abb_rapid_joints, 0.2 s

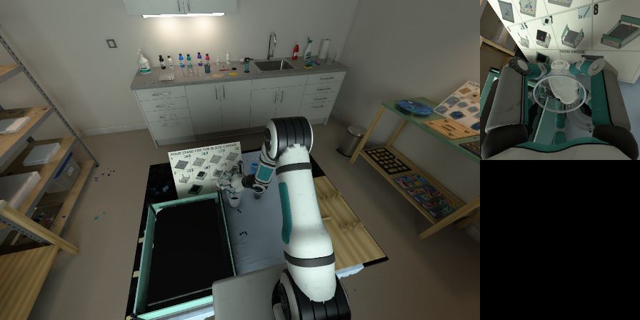R joints 6 48 113 117 43 21, 662 92 163, 58 55 -60, -44 -41 -80, 61, tips 0 -38 146, 36 -12 146, 23 32 146, -22 31 146, -36 -12 146. Torso joints 771. Base. Camera 23 168 961, 70 -16 -70, -23 -97 0
MoveAbsJ [5.8,48.0,113.2,116.9,42.7,21.3], vmax, fine, tool0;
g_MoveTo 60.8;
Set_thumb [0.0,-38.0,146.3];
Set_index [35.9,-11.7,146.1];
Set_middle [22.7,31.6,146.2];
Set_ring [-22.5,31.0,146.0];
Set_little [-36.1,-11.6,146.1];
Set_torso [771.2];
Set_base [0.0,0.0,0.0];

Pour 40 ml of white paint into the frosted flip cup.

MoveAbsJ [5.8,48.0,113.2,116.9,42.8,21.2], vmax, fine, tool0;
g_MoveTo 46.0;
Set_thumb [0.0,-32.4,144.6];
Set_index [27.4,-8.9,143.4];
Set_middle [17.4,23.4,143.8];
Set_ring [-17.7,24.6,143.9];
Set_little [-28.1,-8.8,143.9];
Set_base [0.1,0.0,0.0];
